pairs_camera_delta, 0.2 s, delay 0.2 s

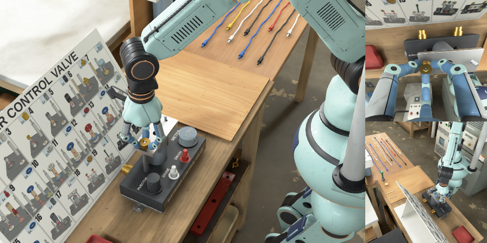R -93 47 1232, -1 71 71, 88 -32 34, 23, tips 0 -19 147, 16 10 146, -18 9 147. Base. Camera 1067, 1 -71 -71

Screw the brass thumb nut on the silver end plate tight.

rotation rx=+0.1 ry=-15.8 rz=-15.8 grip=+10 thumb thumb_x=+0 thumb_y=-5 thumb_z=+0 index index_x=+4 index_y=+1 index_z=+0 middle middle_x=-4 middle_y=+3 middle_z=+0
